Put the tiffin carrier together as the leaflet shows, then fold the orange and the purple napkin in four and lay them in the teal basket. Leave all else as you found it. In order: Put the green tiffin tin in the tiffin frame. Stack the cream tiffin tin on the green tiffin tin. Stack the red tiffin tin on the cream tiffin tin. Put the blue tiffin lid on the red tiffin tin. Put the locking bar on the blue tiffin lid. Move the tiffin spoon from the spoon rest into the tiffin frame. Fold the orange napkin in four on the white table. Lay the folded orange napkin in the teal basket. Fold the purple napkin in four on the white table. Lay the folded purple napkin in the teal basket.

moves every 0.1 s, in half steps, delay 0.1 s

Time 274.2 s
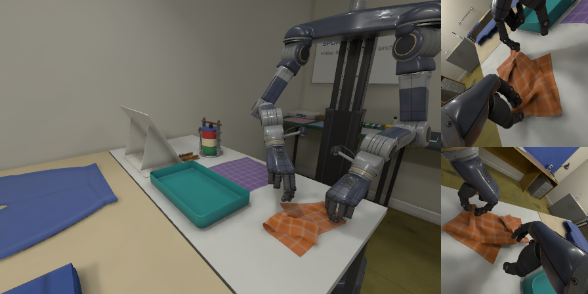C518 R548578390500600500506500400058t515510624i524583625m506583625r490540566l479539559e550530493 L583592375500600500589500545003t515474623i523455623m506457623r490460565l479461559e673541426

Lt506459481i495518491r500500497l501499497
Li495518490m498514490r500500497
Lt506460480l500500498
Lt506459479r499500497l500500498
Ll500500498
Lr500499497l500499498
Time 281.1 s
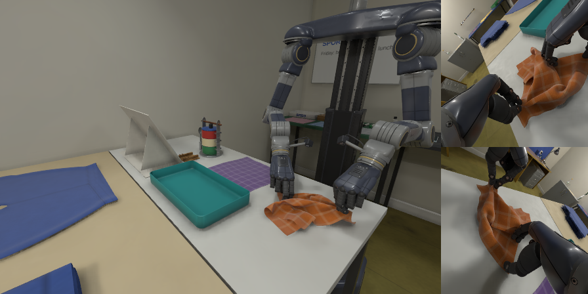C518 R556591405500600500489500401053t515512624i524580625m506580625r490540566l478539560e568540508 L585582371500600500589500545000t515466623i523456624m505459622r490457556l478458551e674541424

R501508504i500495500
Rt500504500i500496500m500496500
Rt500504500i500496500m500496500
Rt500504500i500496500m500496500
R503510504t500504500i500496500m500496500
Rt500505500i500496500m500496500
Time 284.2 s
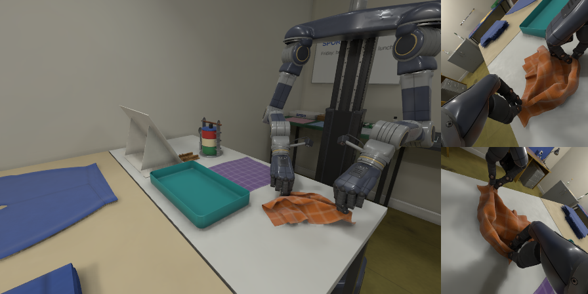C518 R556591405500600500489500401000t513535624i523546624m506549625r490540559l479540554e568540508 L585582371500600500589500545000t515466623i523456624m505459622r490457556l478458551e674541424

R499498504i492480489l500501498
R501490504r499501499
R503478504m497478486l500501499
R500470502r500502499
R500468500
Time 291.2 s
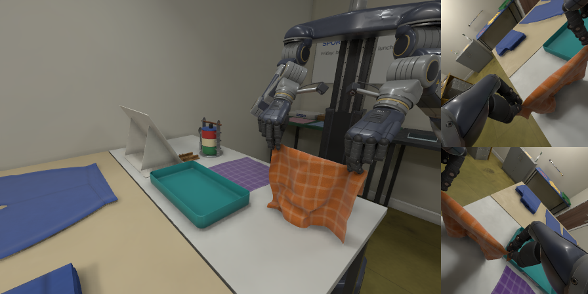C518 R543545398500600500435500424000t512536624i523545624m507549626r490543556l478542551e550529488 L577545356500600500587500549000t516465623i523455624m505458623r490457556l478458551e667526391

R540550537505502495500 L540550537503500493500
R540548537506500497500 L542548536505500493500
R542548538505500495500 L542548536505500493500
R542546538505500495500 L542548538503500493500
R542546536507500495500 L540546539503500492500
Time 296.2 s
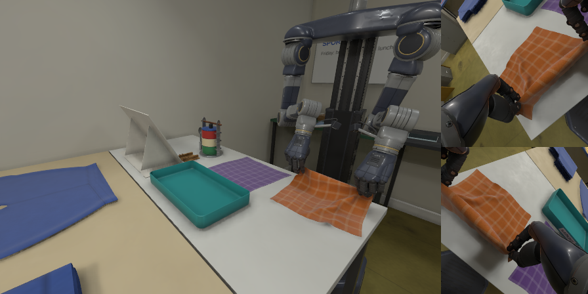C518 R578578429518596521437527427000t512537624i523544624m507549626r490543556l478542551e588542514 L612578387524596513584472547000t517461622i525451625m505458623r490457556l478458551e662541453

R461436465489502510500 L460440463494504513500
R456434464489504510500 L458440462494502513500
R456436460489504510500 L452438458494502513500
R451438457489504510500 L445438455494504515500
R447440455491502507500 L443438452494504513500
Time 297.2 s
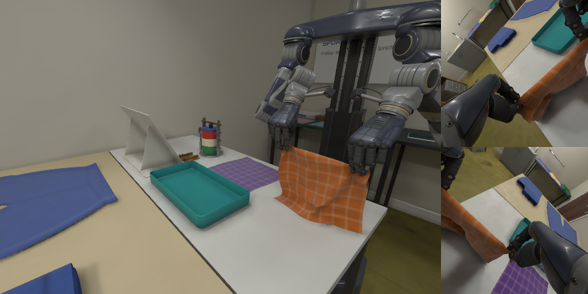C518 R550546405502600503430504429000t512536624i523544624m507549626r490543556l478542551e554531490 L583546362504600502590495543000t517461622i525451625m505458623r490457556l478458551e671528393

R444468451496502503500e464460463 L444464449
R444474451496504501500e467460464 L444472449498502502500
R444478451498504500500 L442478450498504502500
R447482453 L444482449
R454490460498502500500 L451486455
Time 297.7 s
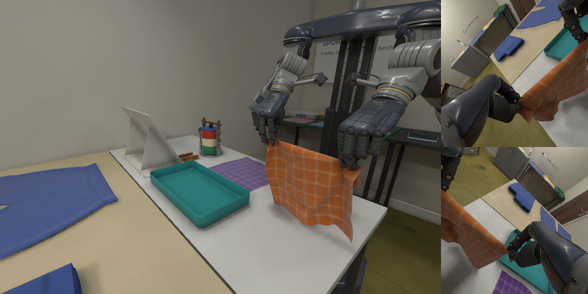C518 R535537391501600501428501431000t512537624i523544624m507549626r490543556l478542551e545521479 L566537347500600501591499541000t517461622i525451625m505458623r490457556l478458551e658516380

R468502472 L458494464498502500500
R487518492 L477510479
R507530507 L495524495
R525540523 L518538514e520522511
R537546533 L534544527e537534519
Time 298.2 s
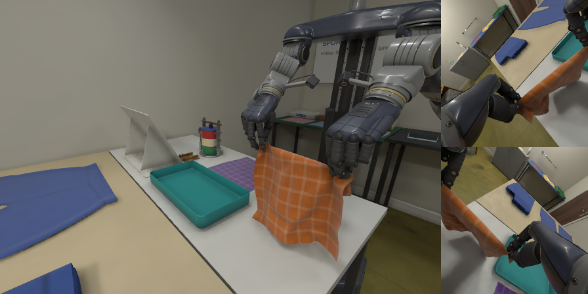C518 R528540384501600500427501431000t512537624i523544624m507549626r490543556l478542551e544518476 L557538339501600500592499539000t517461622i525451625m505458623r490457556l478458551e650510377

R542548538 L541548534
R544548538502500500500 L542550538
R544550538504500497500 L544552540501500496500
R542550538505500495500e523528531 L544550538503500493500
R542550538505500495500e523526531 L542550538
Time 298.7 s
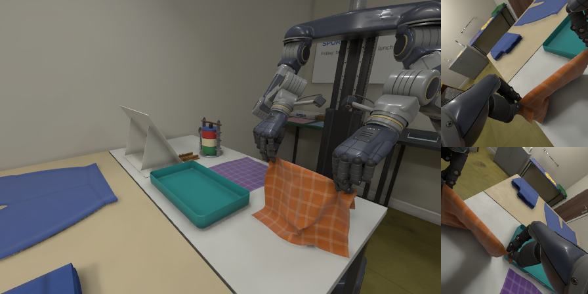C518 R539553394501600501427502431000t512536624i523544624m507549626r490543556l478542551e552528486 L568552348501600500592499540000t517461622i525451625m505458623r490457556l478458551e661521385

R542548538e529526532 L542550540503500495500
R544546538503500495500 L544548540503500493500
R542544538505500495500 L544546538501500494500
R540542537505500495500 L542544538503502493500
R540540537505500495500 L540540539503502493500
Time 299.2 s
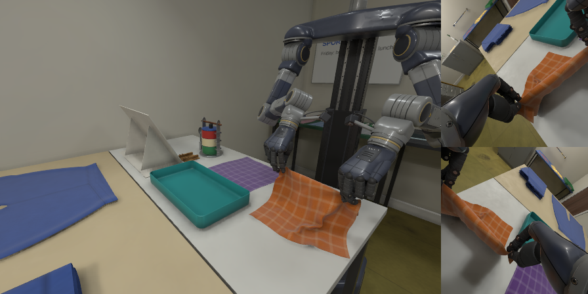C518 R551567404505600505427507432000t512537624i523544624m507549626r490543556l478542551e560536495 L580566358506600502592494540000t517461622i525451625m505458623r490457556l478458551e669531398

R538538537505500495500 L540538539503500493500e520518542
R538536537505500495500 L540536537503500492500
R537532535505500495500 L537534535503500492500
R533530532503500495500 L533532534503500493500
R528528526503500495500 L528528528501500496500
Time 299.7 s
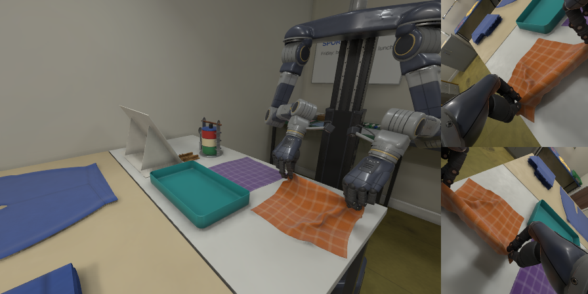C518 R561577414510599510428514432000t512537624i523544624m507549626r490543556l478542551e571540504 L591576368512599505591487539000t517461622i525451625m505458623r490457556l478458551e675537411

R522526523 L524526525501500496500
R512526514502500498500 L515526518501500496500
R503526506 L507528507
R491526495 L495526497502500498500
R484522488 L486522490
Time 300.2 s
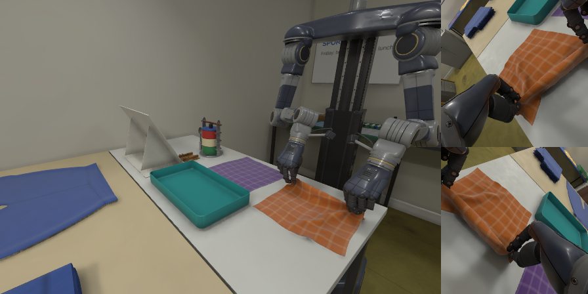C518 R566585418513598512428517432000t512537624i523544624m507549626r490543556l478542551e578542508 L596584373515599507591483539000t517461622i525451625m505458623r490457556l478458551e675540422

R482518484 L482518484
R484516488 L482516484
R491510495 L491510493
R503504504 L503506504
R516500516 L514502516
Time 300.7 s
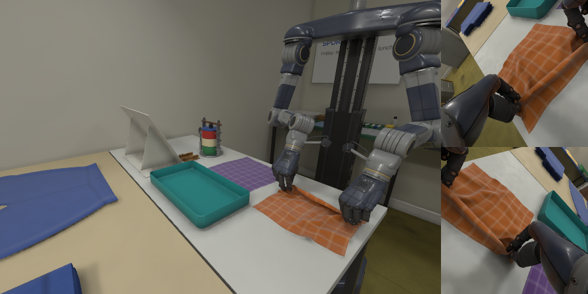C518 R562590415513598512428517432000t512537624i523544624m507549626r490543556l478542551e574541506 L592590369516598508590482539000t517461622i525451625m505458623r490457556l478458551e674538414

R527500522 L524500523
R530500526 L530500526
R530498526 L532498526
R530498526 L532498526
R528500524 L528498524
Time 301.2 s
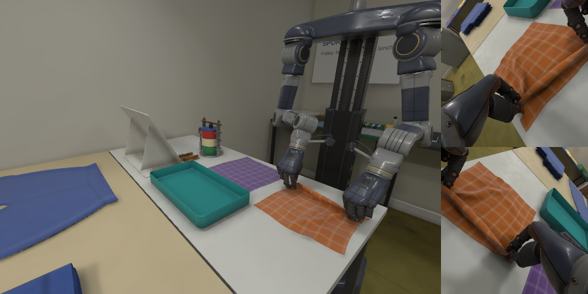C518 R569590420513599512428517432000t512537624i523544624m507549626r490543556l478542551e583542511 L598590375516599507590483539000t517461622i525451625m505458623r490457556l478458551e674541428

R519500519 L521498519
R512500512 L514498512
R507500505
L502500502
hold
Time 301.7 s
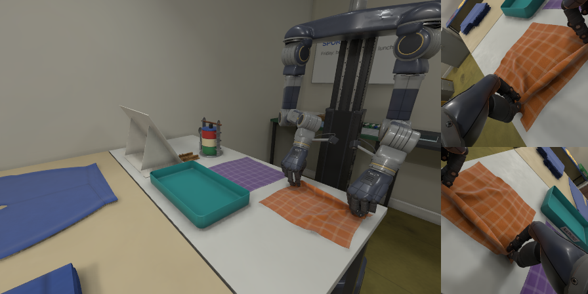C518 R573590424513599512428517433000t512537624i523544624m507549626r490543556l478542551e590542515 L603590379516598507590483539000t517461622i525451625m505458623r490457556l478458551e669542441

hold
R503500504497500505500t509544475i493483490 L503500504497500505500t503467482i491523488
R503502504493502509500t507530486i497495497m499490492r500499502l500499501 L503502504495500511500t501479491i495511495m500502496r500501502l500501501
R503504506488502512500t504499499i501517503m500515500r500499503l500499503e554494523 L505502505492498517500t498506501i500488501m501477503r500501504l501501503e446490571
R505506507484502514500t503475501i504537503m499527500r500498508l501497506 L507504505491498520500t497527503i501470500m503461503r500504507l501503506
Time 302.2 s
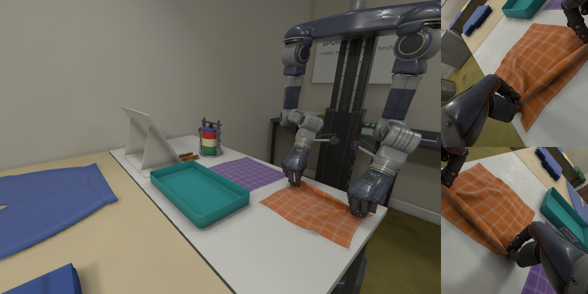C518 R573590424510599509427513433000t512537624i523545624m507550626r490542556l478541551e593542516 L603590379512599506591487539000t517461622i524450626m506457623r490457556l478458551e666542446

R505504507488502514500t503469501i501534500m499531500r500499505l501498507 L507504505492498515500t496533503i500470499m499463503r500502507l501502507
R505502507493502509500t501476500i499525498 L507504503495498509500t498524501m498478499r500501505
R503504506t500492499i498513497m500509499r500500502l500500502 L506502501497498505500t500508500m498493499r500499503l500500502
R501502504498500502500i499503500m500501500 L504500501r500500502l500500501
R503500506i500499501r500500502 L505500503500498500500r500500501
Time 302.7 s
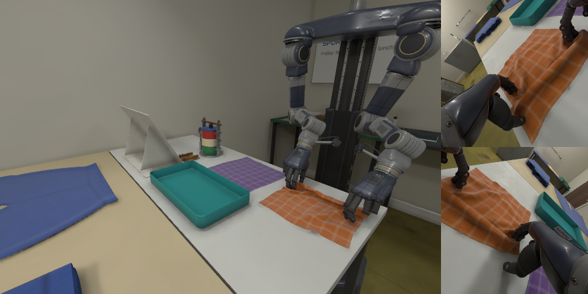C518 R574591425500600501426501433059t515510624i524585624m506583625r490541563l479539559e604540521 L604591379500600500591500541059t515491624i524417626m506416625r490460565l479461559e656539459

Ri500497501m500500501r500500502 L507500503m500501500
R503500506500502500500 L507498503500498500500
R503500506 L505498503i500501500
R503500508 L504500501e491498505
R503500508 L504500501500498500500
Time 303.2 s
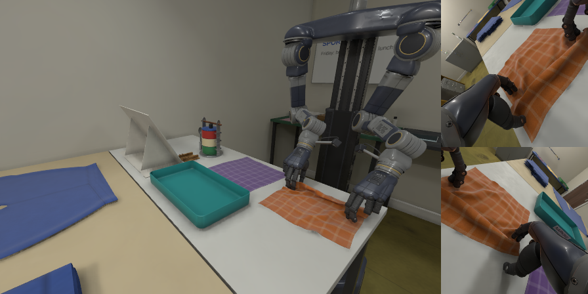C518 R574591426500600500425500434059t515510624i523584625m506584625r490541566l479539559e606539522 L605591380500600500590500543058t515490624i524416625m506417625r490460566l479461560e655538460

R501500506 L506498501
R501500506 L507498503
R503500506 L505500503500498500500
R503500506 L505500503
R503500506
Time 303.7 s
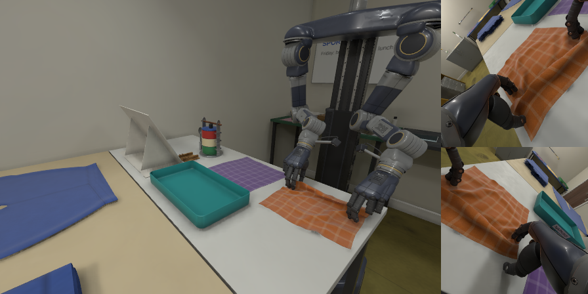C518 R575591427500600500425500434058t515510624i523584625m506584625r490541566l479539559e608539523 L607591380500600500590500544058t515490624i524417625m506417625r490460566l479461560e654538461

R503498506 L504498501
R503490506 L507498503500498500500
R503478506 L507498503
R503466504500496500500 L505492503
R499458496500490500500 L504484501500502500500
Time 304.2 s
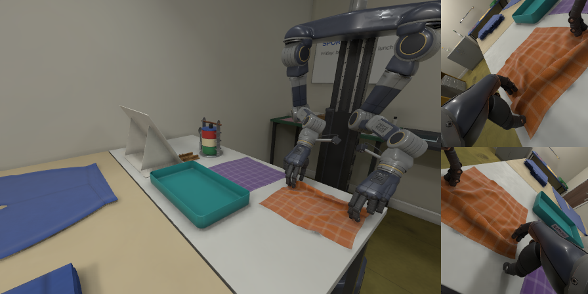C518 R575589429500600500425500434058t515510624i523584625m506583626r490541566l479539559e610538524 L608591380500600500589500545058t515490624i524417625m506417625r490460566l479461560e653537463

R495462479500484500500 L504470501500504500500
R492472457500478500500 L505460503500506500500
R484484434502472502500 L502460514500512500500
R480494418502468502500 L497468525500518500500
R480498416500464502500 L492480540500526500500
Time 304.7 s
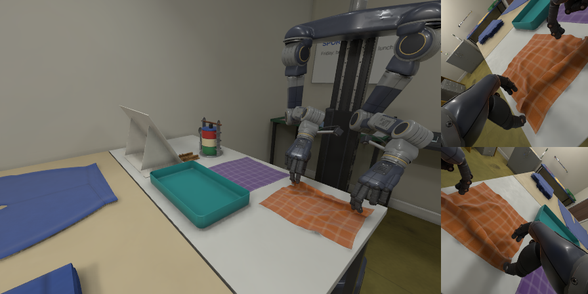C518 R573581419499600501438500422058t515510624i523584625m506583626r490541566l479539559e596542518 L609583381500600500592500540058t515490624i524417625m506417625r490460566l479461560e654538462

R481498422500464500500 L489490550500532500500e496492517
R487498435500464500500 L492496554500534500500
R491498449498464500500 L493500551500534500500
R492498461498464500500 L494500543500534500500
R493498467498464502500e454482476 L495498533502536500500
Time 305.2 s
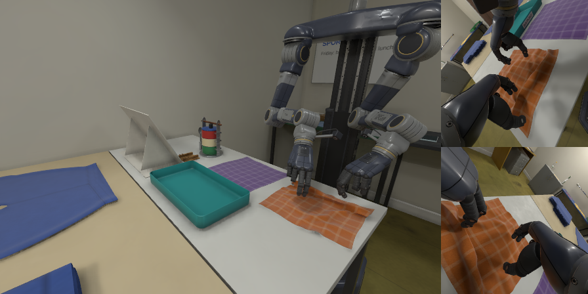C518 R568581400497600502468501405058t515510624i523584625m506583626r490541566l479539559e568539502 L606581394500600499599500512058t515490624i524417625m506417625r490460566l479461560e655536466

R494500471498464502500e454480476 L496500525502536500500
R494500471498464502500 L497500521500534500500
R494498471498464500500 L497500521500534500500
R494498473498464500500 L497500523502536500500
R494498473498464502500 L497498521502536500500
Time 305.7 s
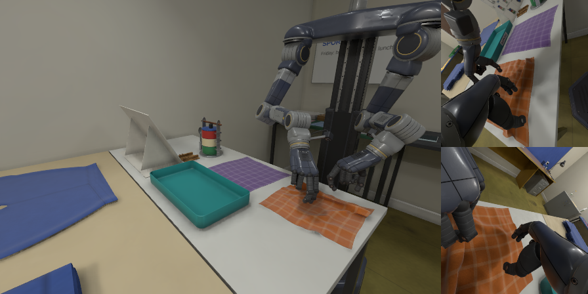C518 R566581391495600500502500400058t515510624i523584625m506583626r490541566l479539559e556534494 L604581401500600500598500478058t515490624i524417625m506417625r490460566l479461560e660539461

R496500470500464502500 L497498521500534500500
R494500471500466502500 L497500521500534500500
R494498473498466502500 L497500521500534500500
R494498473498464500500 L497500521500534502500
R492498473498464500500 L497500523500536502500
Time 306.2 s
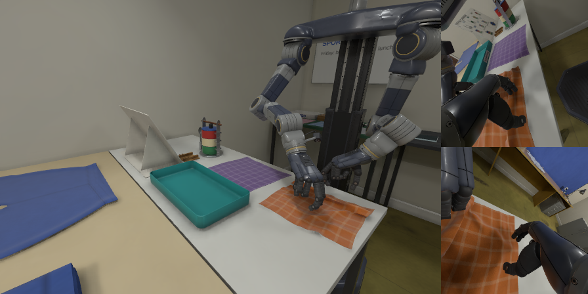C518 R564581382493600498535500406058t515510624i523584625m506583626r490541566l479539559e548525484 L603581406501600500585499447058t515490624i524417625m506417625r490460566l479461560e665541451

R494498473498466502500 L497500521500534500500
R497498476500470502500 L499498518500530500500
R497498482500476502500 L500498514502522500500
R499498490498484500500 L499498510502514500500
R499498496 L501500506500506500500
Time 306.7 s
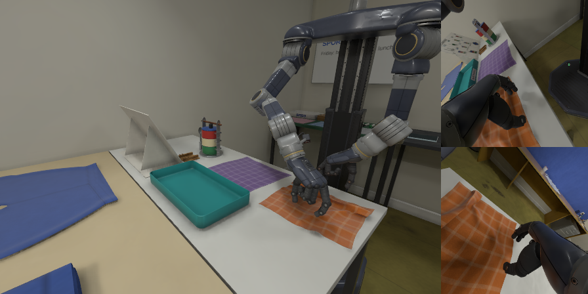C518 R562581375493600496561501421058t515510624i523584625m506583626r490541566l479539559e547518473 L602581411500600500566500425058t515490624i524417625m506417625r490460566l479461560e669542442

L501500504
hold
R500498502
L500500500
R502502502500498500500 L496504499
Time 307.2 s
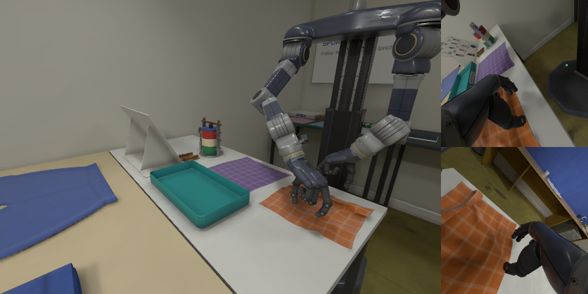C518 R562581374494600494564500423058t515510624i523584625m506583626r490541566l479539559e547517471 L602581412500600500564500423058t515490624i524417625m506417625r490460566l479461560e669542441

R502508502 L491508495500498500500
R504516499500496500500 L482514488500496500500
R506522499500494500500 L475522483500494500500
R506526499500494502500 L475526483500494500500e510498456
R506528499500496500500 L480528487498496502500e509498464
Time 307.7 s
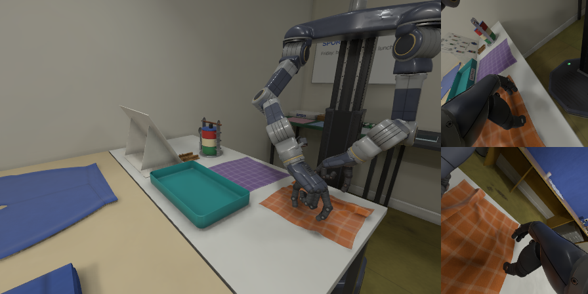C518 R562584374494600494566500425058t515510624i523584625m506583626r490541566l479539559e549517470 L598584409501600500566500425058t515490624i524417625m506417625r490460566l479461560e670542434

R504526501500498500500 L489528494498498502500
R502522502 L496524499
R500516502 L500516502
R498510502 L503510504
R498504502 L507504507
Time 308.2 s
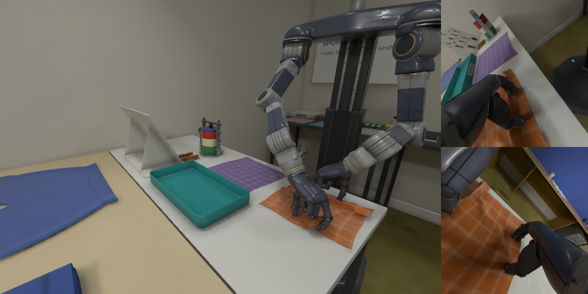C518 R563591373494600495568500426058t515510624i523583625m506583626r490541566l479539559e552518467 L595591407500600500567500426058t515490624i524417625m506417625r490460566l479461560e671542429

R498504500 L512502510
R496504499 L514502514i500499500
R494504499 L516502516
R494504499 L519502518
R494504499500500502500 L516500516i501500500
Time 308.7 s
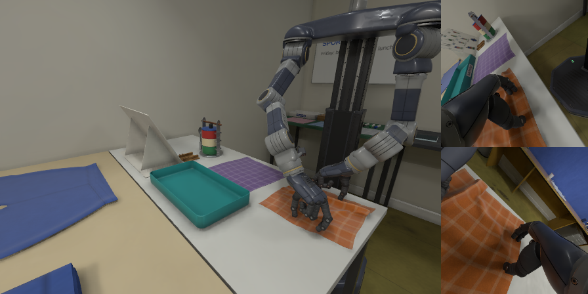C518 R562591373494600494568499426058t515510624i524583625m506583626r490541566l479539559e553517466 L598591409499600500568500426058t515490624i523417625m506417625r490460566l479461560e670543437

R496504499 L512502512
R496504501 L509502509
Lt501499500
hold
hold
